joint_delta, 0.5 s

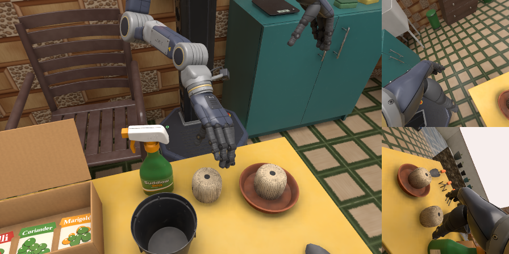R joints 27 29 -47 72 3 -41 -3, 646 -179 122, 34 -24 -91, 89 39 23, 96, tips 15 -12 123, 21 106 124, 4 106 125, -13 107 122, -28 104 102. L joints -70 73 82 99 -90 -79 71, 487 140 278, 27 -24 -93, 1 -97 25, 96, tips 15 12 123, 21 -106 124, 4 -106 125, -13 -107 122, -28 -104 102. Torso joints 606. Camera 1055 -343 614, -70 19 -68, 27 96 -1

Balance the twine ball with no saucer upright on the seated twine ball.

R497503503477501521502500t500500500i500500500r500500500
